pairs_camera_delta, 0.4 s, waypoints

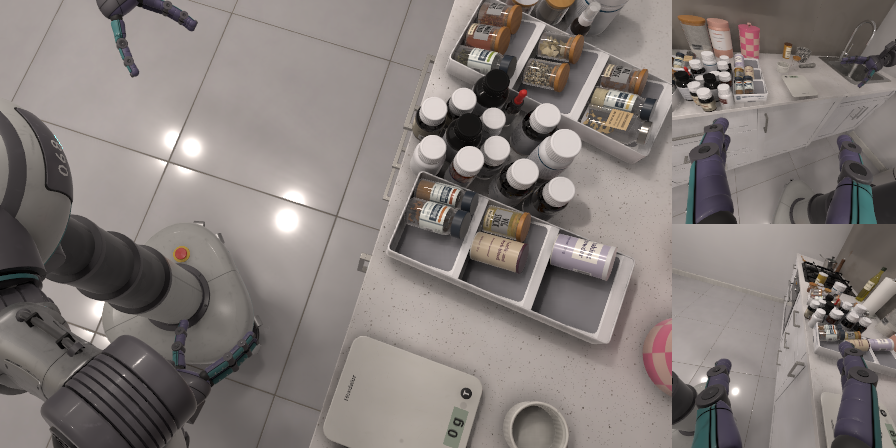R -148 136 721, 34 -72 61, 92 13 -37, 83, tips 0 -50 96, 8 49 97, -8 49 97. L -226 -231 756, 64 72 26, -66 69 -28, 83, tips 0 50 96, 8 -49 97, -8 -49 97. Camera 981, 0 -24 -97

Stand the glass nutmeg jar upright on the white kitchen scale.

R: position x=+0 y=+2 z=+8 | L: position x=+0 y=+2 z=+8
